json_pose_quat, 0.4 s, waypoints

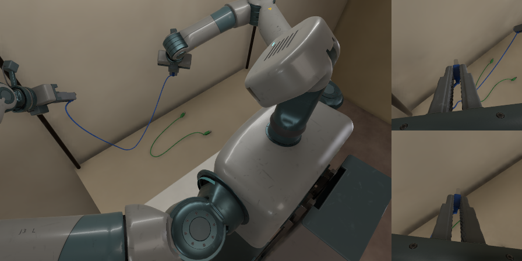R 667 -225 308, 46 -29 -84, -71 -69 -15, 12. L 692 211 431, 39 -64 -66, -63 -71 32, 12. Base. Camera -31 335 997, 44 -44 -78, -71 -70 0
{"right": {"position": [0.667, -0.225, 0.308], "rotation": [0.041, 0.876, -0.390, 0.282], "gripper": 0.012}, "left": {"position": [0.692, 0.211, 0.431], "rotation": [0.277, 0.871, -0.264, 0.307], "gripper": 0.012}, "base": [0.000, 0.000, 0.000]}

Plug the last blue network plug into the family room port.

{"right": {"position": [0.666, -0.300, 0.414], "rotation": [-0.096, 0.933, -0.237, 0.254], "gripper": 0.000}, "left": {"position": [0.688, 0.256, 0.470], "rotation": [0.275, 0.910, -0.156, 0.269], "gripper": 0.000}}
